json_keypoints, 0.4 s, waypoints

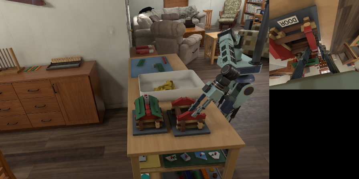R 537 585 141, 60 1 -80, 0 100 1, 39. Base. Camera 848 1384 764, 2 -87 -49, -100 3 -9
{"arm": {"points": [465.1, 584.0, 236.6, 537.0, 555.2, 140.3, 536.9, 614.5, 140.8]}, "base": [0.0, 0.0, 0.000]}

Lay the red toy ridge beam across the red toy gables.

{"arm": {"points": [448.7, 583.7, 302.7, 520.5, 554.8, 206.3, 520.4, 614.0, 206.7]}, "base": [-0.1, 0.0, 0.000]}
